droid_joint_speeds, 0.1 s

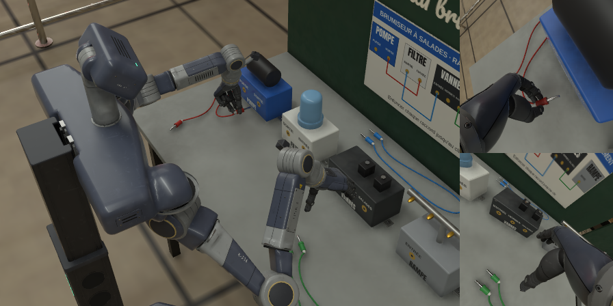R joints 49 56 -58 111 38 -98 33, 502 -219 201, 0 0 -100, 100 0 0, 96, tips 15 -12 123, 21 106 124, 4 106 125, -13 107 122, -28 104 102. L joints 47 63 -65 63 42 -99 106, 557 380 62, 9 -41 -91, 15 -90 42, 10, tips 15 -35 124, 24 -59 126, 7 -59 125, -10 -43 56, -22 -42 51. Torso joints 616. Base. Camera -178 -1061 1393, 32 65 -69, 88 -48 -5

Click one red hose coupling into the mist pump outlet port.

[0.00, 0.00, 0.00, 0.01, 0.00, -0.01, 0.01, 0.00, 0.000, 0.000, 0.000, 0.000, 0.000, 0.000, 0.000, 0.000, 0.000, 0.000, 0.000, 0.000, 0.000, 0.000, 0.000, -0.33, 0.16, 0.11, -0.60, 0.05, 0.16, -0.12, 1.00, 0.000, -0.015, -0.010, 0.000, 0.000, 0.000, 0.000, 0.000, 0.000, 0.000, 0.000, 0.000, 0.000, 0.000, 0.000, 0.000, 0.000, 0.000, 0.00]
